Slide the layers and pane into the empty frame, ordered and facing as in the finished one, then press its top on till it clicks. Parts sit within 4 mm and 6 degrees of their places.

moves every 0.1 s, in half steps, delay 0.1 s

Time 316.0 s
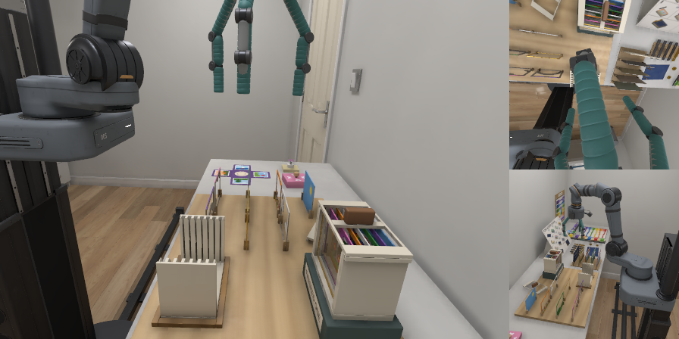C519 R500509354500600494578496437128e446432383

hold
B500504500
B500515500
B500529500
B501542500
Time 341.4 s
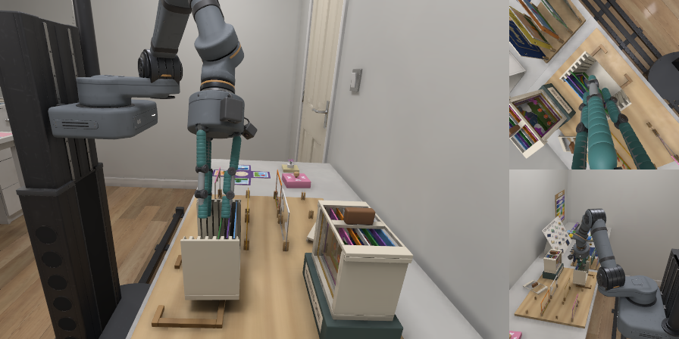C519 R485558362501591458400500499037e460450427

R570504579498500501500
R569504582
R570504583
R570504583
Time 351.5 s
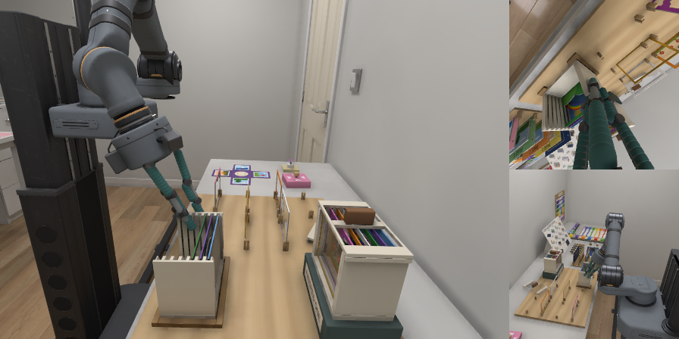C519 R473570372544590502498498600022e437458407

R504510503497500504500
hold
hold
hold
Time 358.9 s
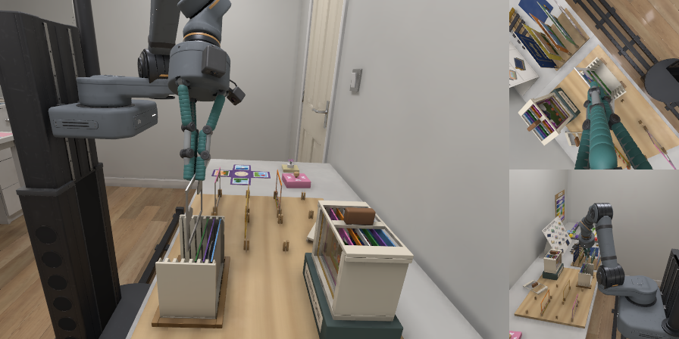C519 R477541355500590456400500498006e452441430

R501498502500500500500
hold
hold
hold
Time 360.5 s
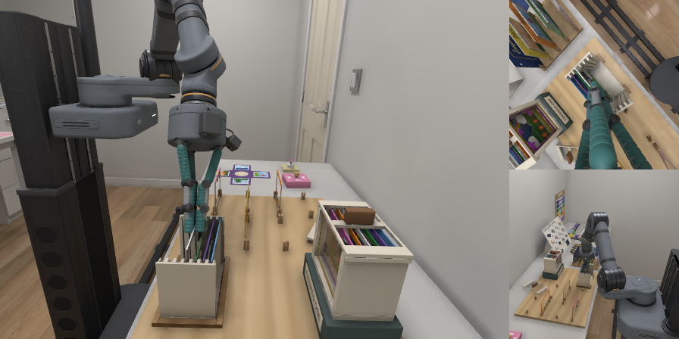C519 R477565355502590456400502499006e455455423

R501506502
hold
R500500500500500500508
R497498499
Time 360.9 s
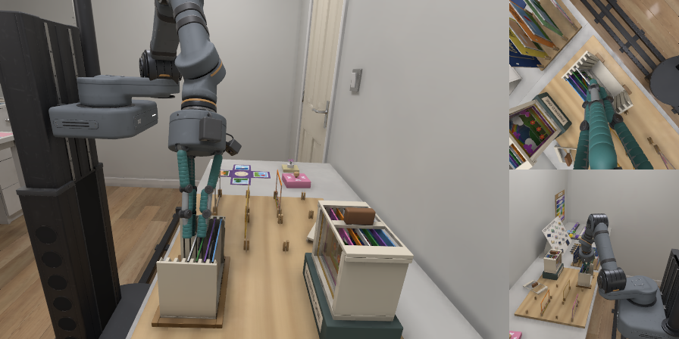C519 R477566355502590456400502499017e456457422

R497496499
hold
hold
hold
R496496500
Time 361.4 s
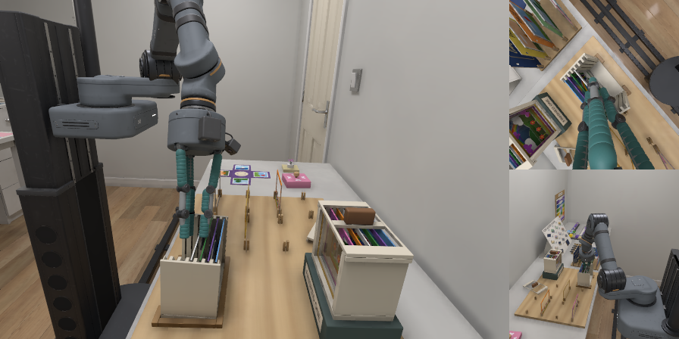C519 R476566355502590457400501498024e456456422

R493494499
R493492499
R494488501
R496480502
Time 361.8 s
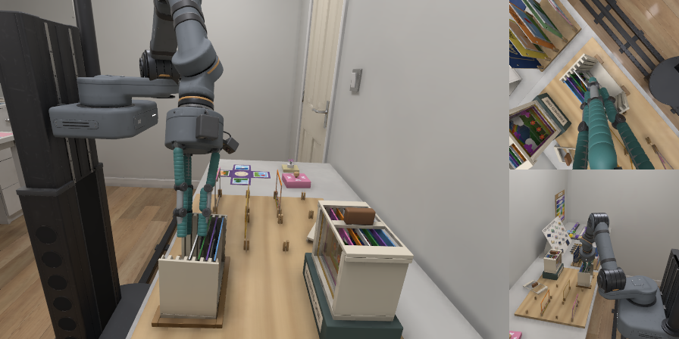C519 R475565355502590457400502499025e455455422

R498472501
R500472500
R502476499
R500486500
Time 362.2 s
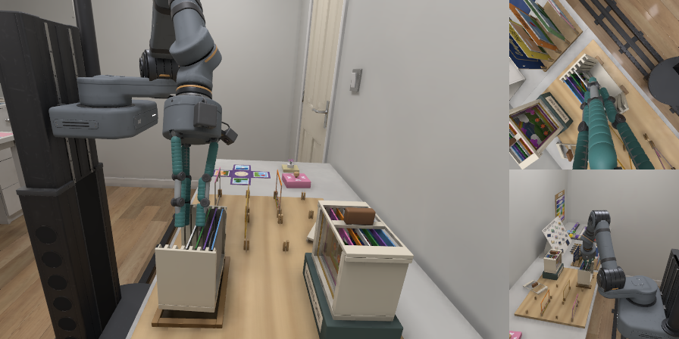C519 R475559355502590457400502499025e454450424

hold
R500498500
hold
hold
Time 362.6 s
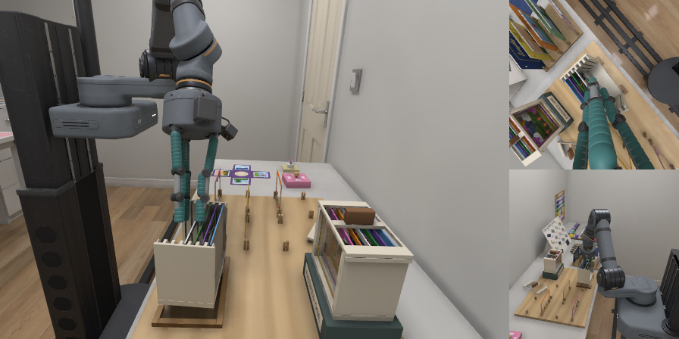C519 R475558355502590457400502499025e454450424

hold
R500504500
R500512500500498500500
R500516500500494500500
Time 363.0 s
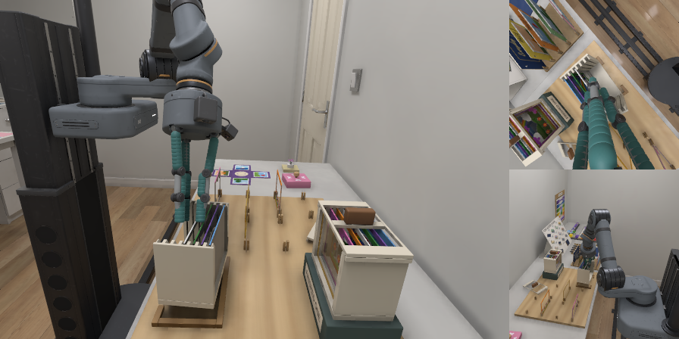C519 R475559354502590457400502499025e454450424

R499516498
R497514499500496500500
R500512500
R500506500
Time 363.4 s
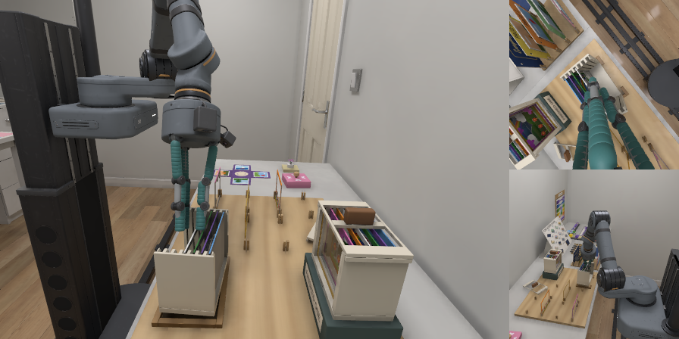C519 R475563354503590457400501495025e454453422

hold
hold
hold
hold
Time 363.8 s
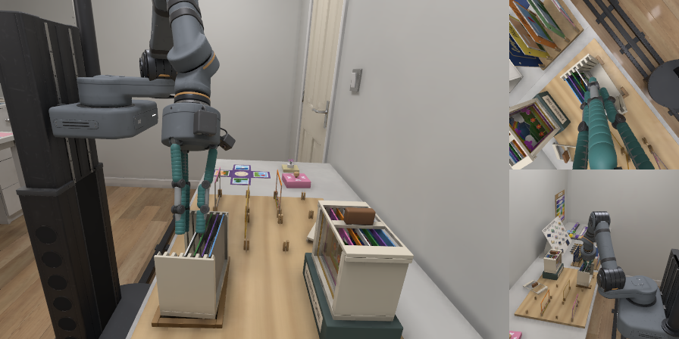C519 R475564354504590457400501495025e454453422

hold
R496500500499490498500
R493502499499480498500
R493502499500486500500
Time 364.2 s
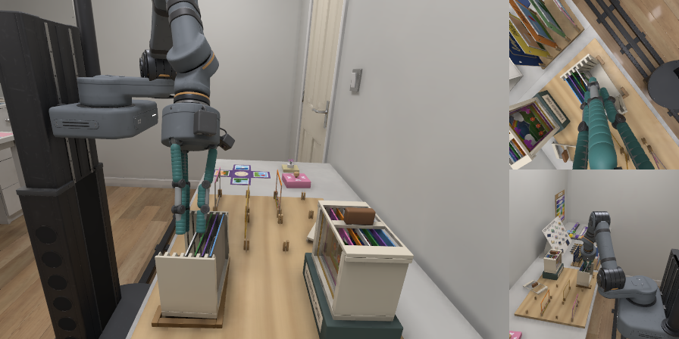C519 R475564354505590457400502492025e453453421

R497502499500494500500
R498502501
R494502501500498500500
R494504501
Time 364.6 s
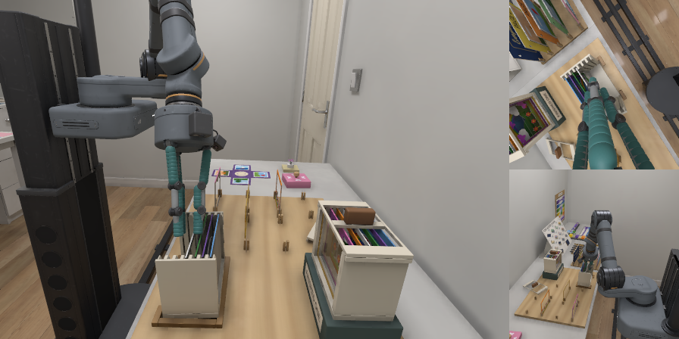C519 R474564354508590457401502485025e452452420

R497506499500498500500
hold
hold
hold
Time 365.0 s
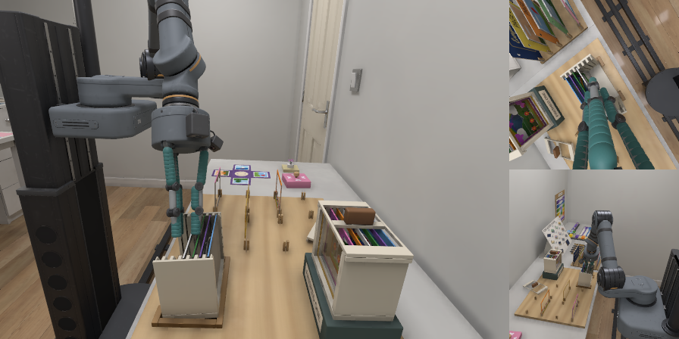C519 R473565354509590457401502483024e451453420

R502502499500506500500
R501502502500512500500
R502500504498516501500
R502500504498518501500
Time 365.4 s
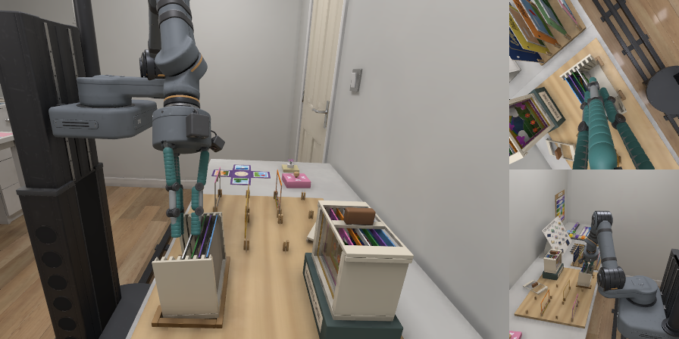C519 R473565354508590457401502487024e451453421

R504500504500524500500
R507502505500528500500
R510500506500530500500
R506502508502532499500
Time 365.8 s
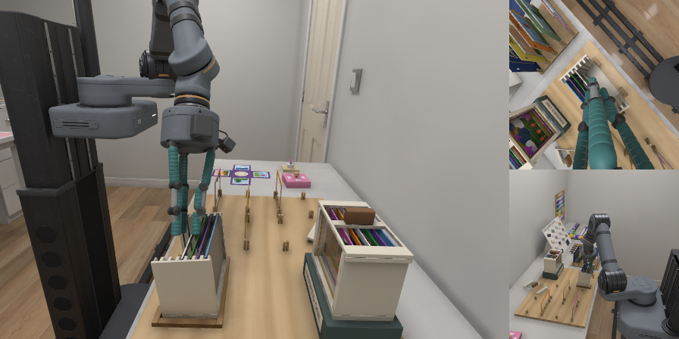C519 R473565355500590456400502503024e454456424

R505502506502532499500
R503502505500532500500
R503500505500528500500
R504498504500522500500
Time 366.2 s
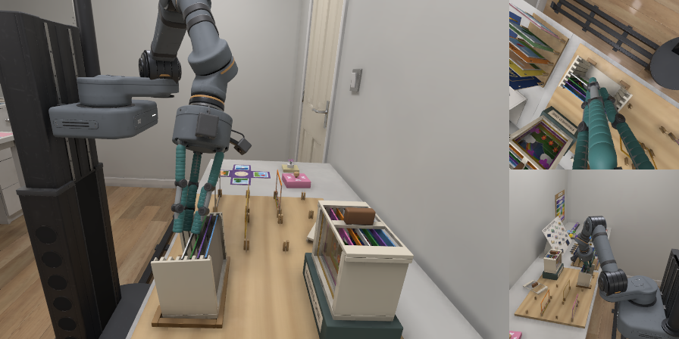C519 R474565356490590457404502527024e458459426

R503498501500514500500
hold
R497500499
hold
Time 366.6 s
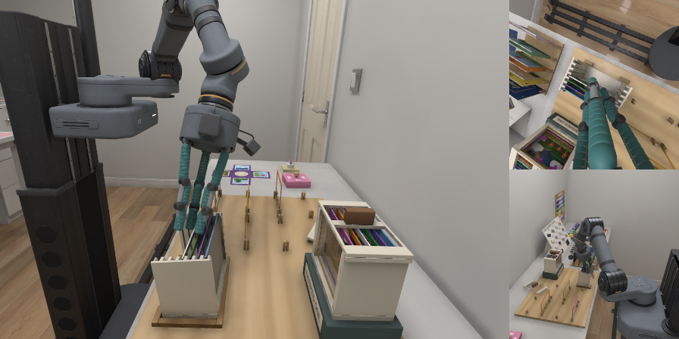C519 R475564357485590459408502538025e460461425

hold
hold
R500490500
R498476501
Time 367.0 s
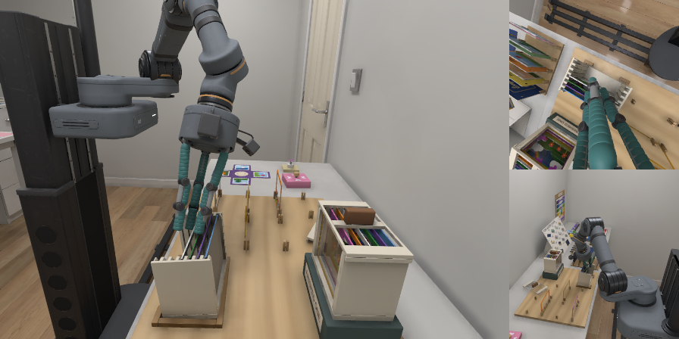C519 R475564357485590458407502538025e460460426

R498462501
R498454501502502499514
R495462509505512487500
R488478517507524474500
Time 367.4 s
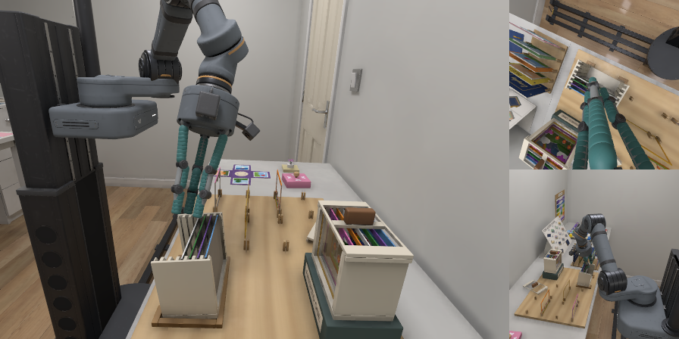C519 R474556357486590459408504539027e459456427

R485494519510532466500
R487506520513534462500
R489510519515536463500
R489510519518538464500
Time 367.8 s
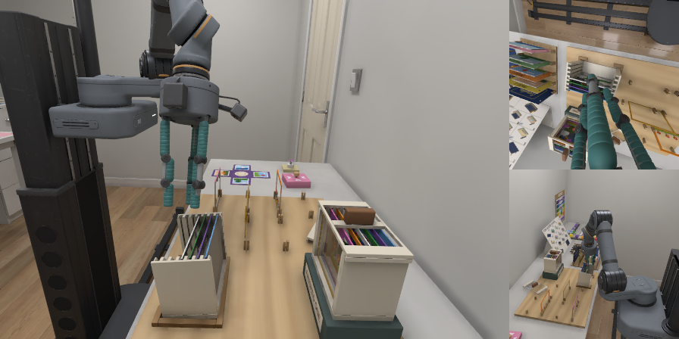C519 R472555362501595468424521561039e451450428

R489510519520538463500
R487510520523536464500
R489510519524536468500
R489510519527538469500
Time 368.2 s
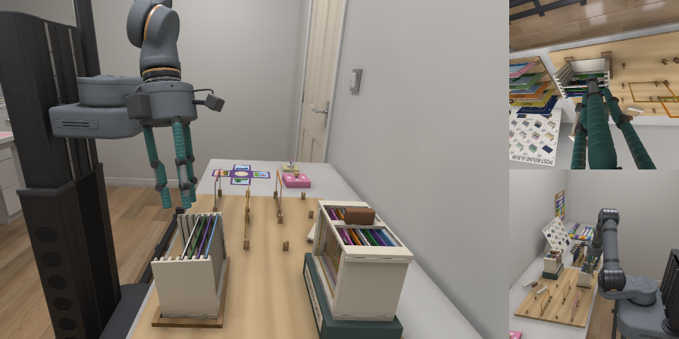C519 R469557366519596480451527583039e443448425

R490510521528538471500
R490508521529536472500
R489508519531534473500
R491508518531532476500
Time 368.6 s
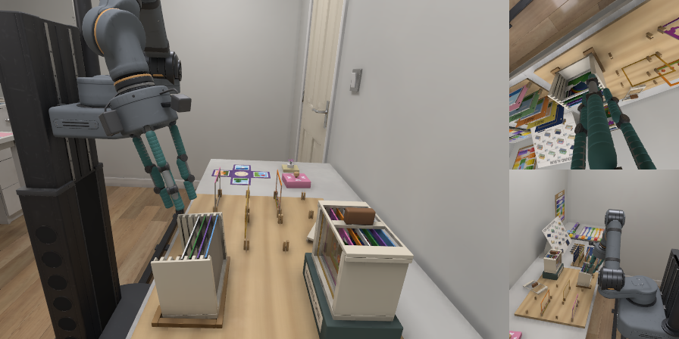C519 R467559370536593492482515597039e436450420

R491508513525524483500
R494506510517516489500
R498502505508508494500
hold
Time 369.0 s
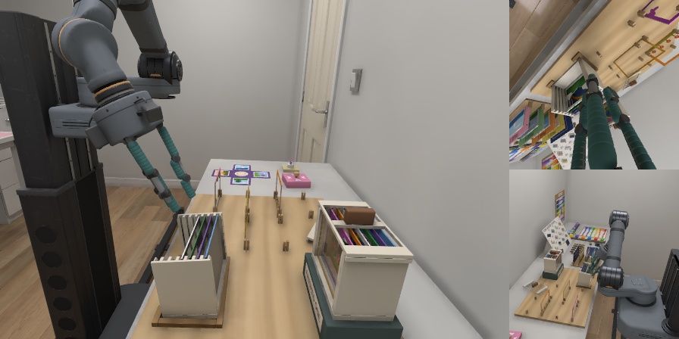C519 R466560373546589500500500600039e431452414

hold
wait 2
R509514500
R515526499502500499500
R518530500e507526492
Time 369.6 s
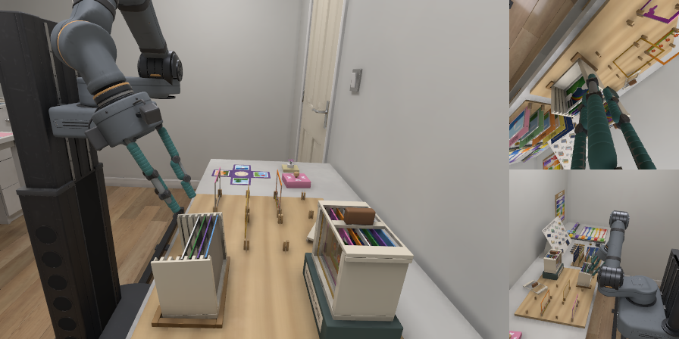C519 R466561373547589501500499600039e431453413

R515528499
R514524502
R513524500
R513524498
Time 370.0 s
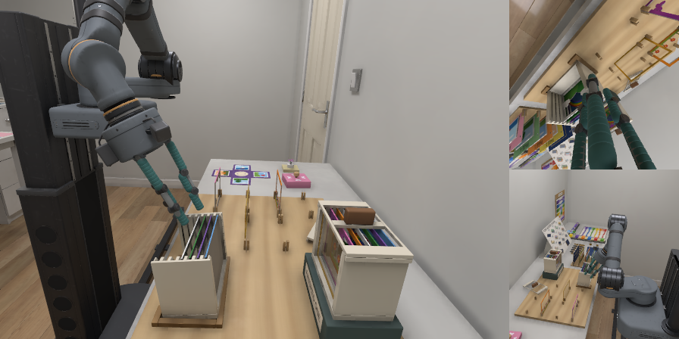C519 R470567373547588502500498600039e433458411

R511520499
R505512502
R503502501
hold
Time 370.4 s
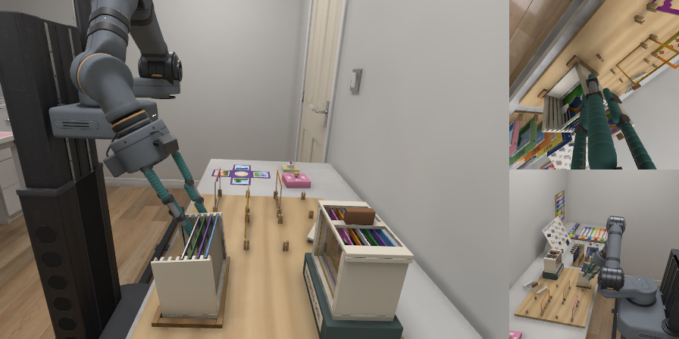C519 R472572373547588501500498600039e434461410

R500500500500500500479
hold
hold
hold
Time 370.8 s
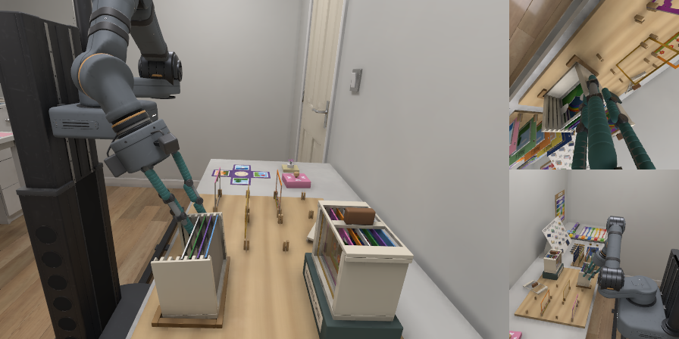C519 R472571373547588501500499600030e434461410

hold
hold
hold
R499500503500500500494
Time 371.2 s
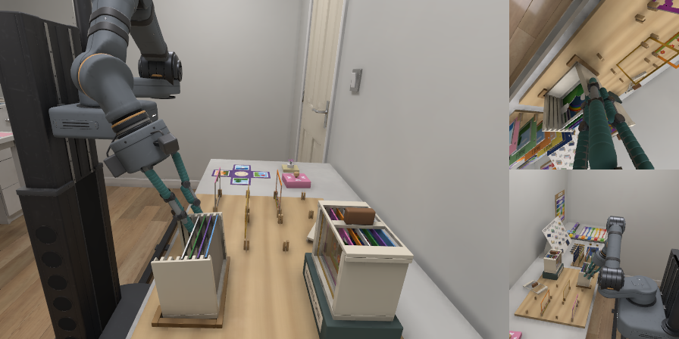C519 R472572373547588501500499600022e434461410

hold
hold
hold
R496498502500498500500
R494496501500496500500
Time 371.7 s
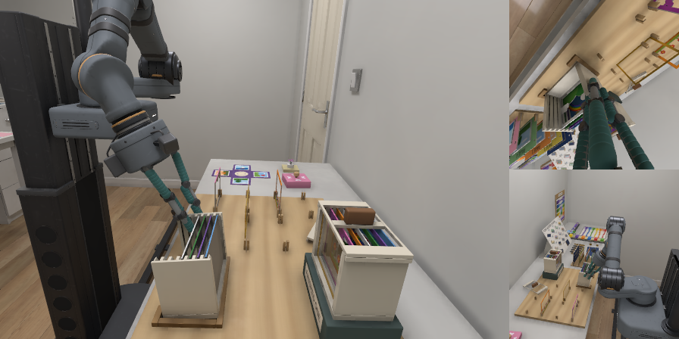C519 R472572373547588501500499600022e434461410

R489496501499496503500
R491496500500498504500
R500498500500500509500
R507502501499500512500
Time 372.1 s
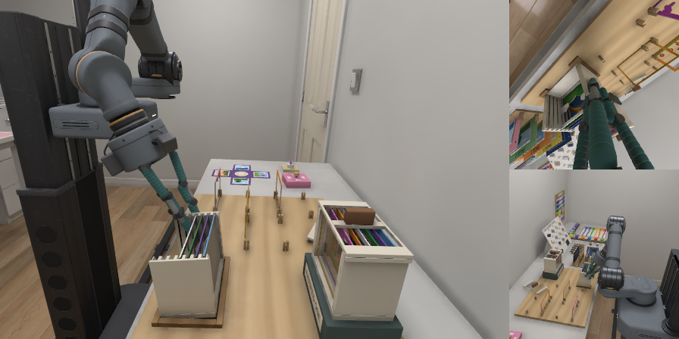C519 R471571373545589502498499600022e434460410

R510504502499500512500
R507504501498500510500
R504502500
hold
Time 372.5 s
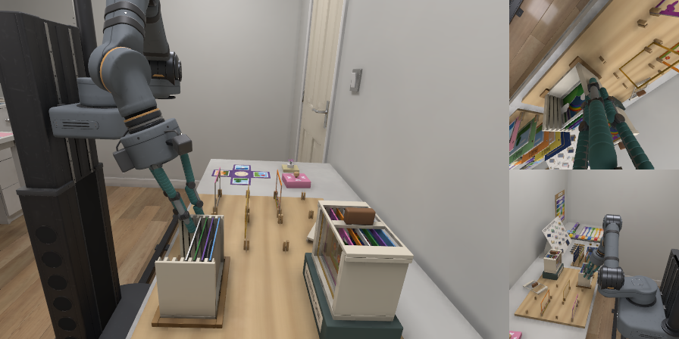C519 R473572373536593501498500600022e439459410

hold
R500500500500500500500
hold
hold
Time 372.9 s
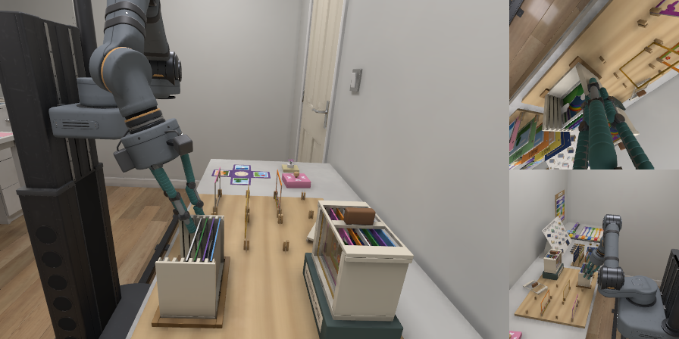C519 R473572373536593501498500600022e439459410

hold
R500500500500498500515
hold
R500500500500500500500
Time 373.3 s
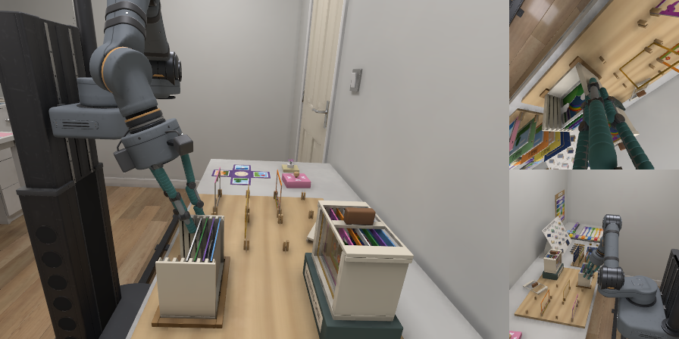C519 R473572373536593501497500600026e439459410

hold
hold
hold
R498490501
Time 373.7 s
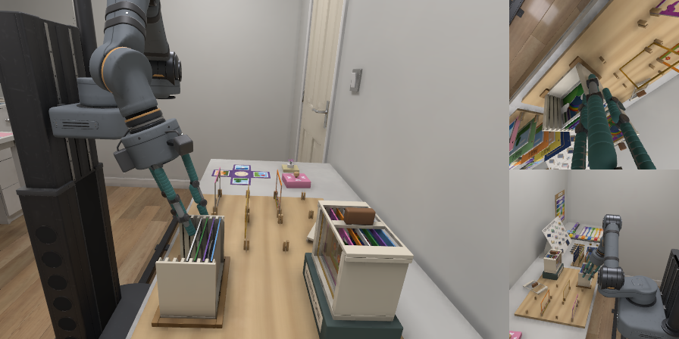C519 R473572373536593501498499600037e439459410

R493470499
R488452499
R489440501
R501434511496494502520
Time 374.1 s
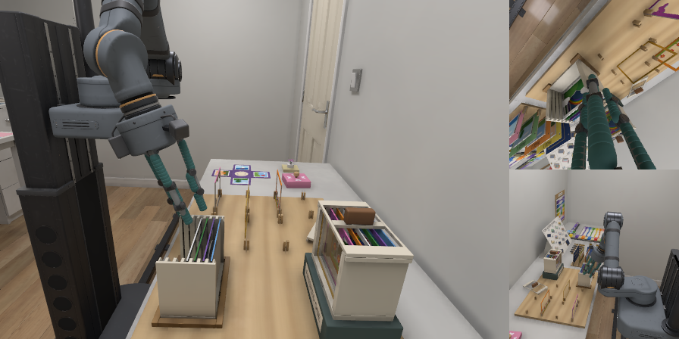C519 R471564373536593501498500600037e438455413

R517434530491484504500
R533452548481472507500
R544478561474462511500
R548496565470456515500
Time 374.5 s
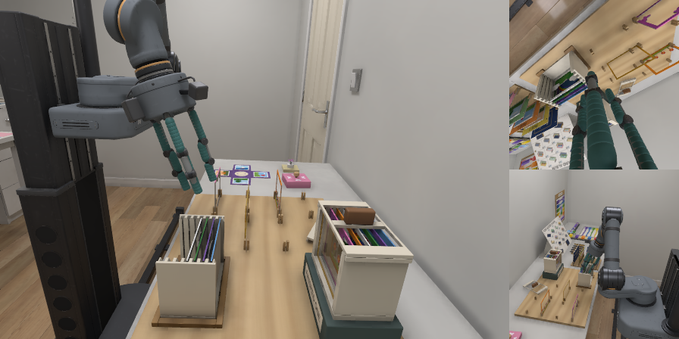C519 R475553380533594496482510598054e439446425

R550502565469452518500
R550502565471452519500
R550502565472452520500
R550502565473452522500
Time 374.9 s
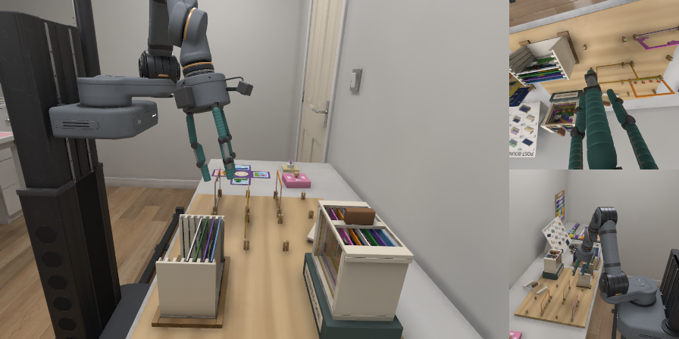C519 R486553395524596484447526580057e445442442

R551502566476454523500
R549502567477454525500
R548502565477452525500
R548502565478454527500
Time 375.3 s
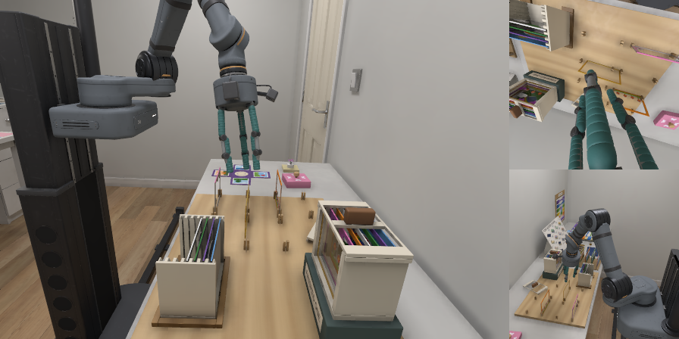C519 R497553409514595473417526550057e453442455

R548502565479454530500
R548502565482454531500
R548504565482454531500
R549510567486462527500
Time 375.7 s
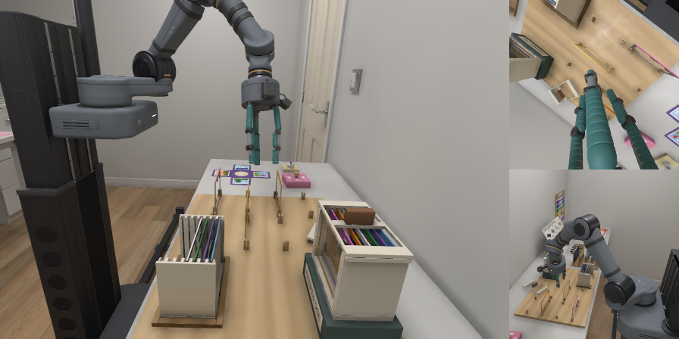C519 R507554424504592462402510514057e461446467

R552518573493478517500
R547522564497490508500
R535522548
R520514528
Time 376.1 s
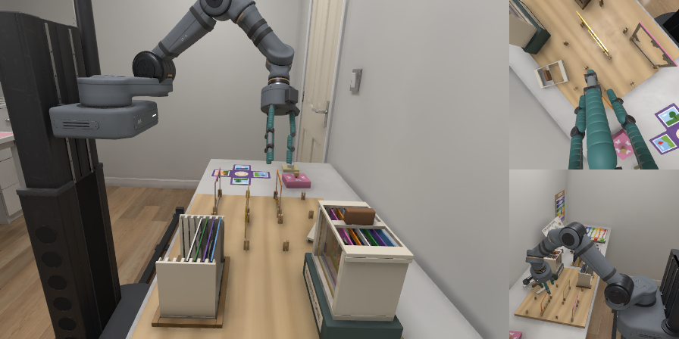C519 R518558438499590457400498498057e472453477

hold
R501500502
hold
hold
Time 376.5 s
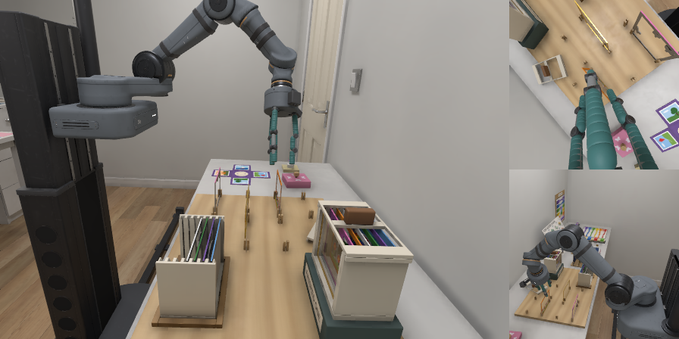C519 R519559441500590457400499498057e474455479

hold
R499520498499500498477
R498542496
R499554498
R502552499500500500460
